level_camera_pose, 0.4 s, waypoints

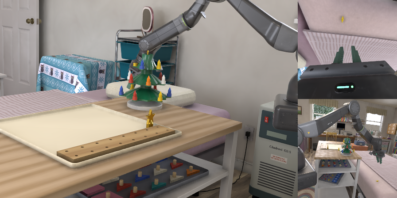R -59 357 1816, -36 91 18, -44 0 -90, 22. Base. Camera 1158, 1 22 97, 100 -6 0
R485589704464591518456500410022 B500500500

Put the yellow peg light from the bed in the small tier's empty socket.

R489630707462585536432500427022
